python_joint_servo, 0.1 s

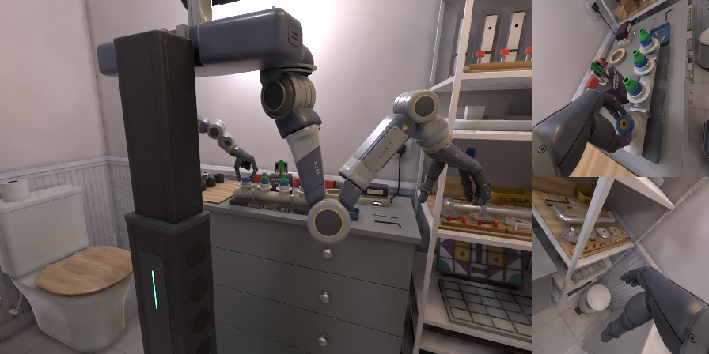R joints 103 29 -30 118 22 -105 1, 209 -565 188, 0 1 -100, 50 -87 -1, 96, tips 15 -12 123, 21 106 124, 4 106 125, -13 107 122, -28 104 102. L joints 60 85 -112 116 59 -38 26, 417 133 112, 0 0 -100, -73 68 0, 33, tips 15 -21 125, 24 -69 125, 6 -68 125, -10 -43 56, -22 -42 51. Torso joints 681. Base. Camera -524 -485 388, 85 47 -24, 48 -88 -1
right.servo_j([1.803, 0.501, -0.524, 2.066, 0.381, -1.831, 0.022])
right.gripper.move(0.096)
right.move_thumb(0.015, -0.012, 0.123)
right.move_index(0.021, 0.106, 0.124)
right.move_middle(0.004, 0.106, 0.125)
right.move_ring(-0.013, 0.107, 0.122)
right.move_little(-0.028, 0.104, 0.102)
left.servo_j([1.054, 1.487, -1.955, 2.032, 1.035, -0.657, 0.455])
left.gripper.move(0.033)
left.move_thumb(0.015, -0.021, 0.125)
left.move_index(0.024, -0.069, 0.125)
left.move_middle(0.006, -0.068, 0.125)
left.move_ring(-0.010, -0.043, 0.056)
left.move_little(-0.022, -0.042, 0.051)
torso.move(0.681)
base.move(0.000, 0.000, 0.000)

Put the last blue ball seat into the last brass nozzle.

left.servo_j([1.054, 1.491, -1.954, 2.029, 1.044, -0.654, 0.449])
left.gripper.move(0.046)
left.move_thumb(0.015, -0.015, 0.125)
left.move_index(0.024, -0.077, 0.125)
left.move_middle(0.006, -0.079, 0.125)
left.move_ring(-0.010, -0.041, 0.059)
left.move_little(-0.022, -0.040, 0.055)
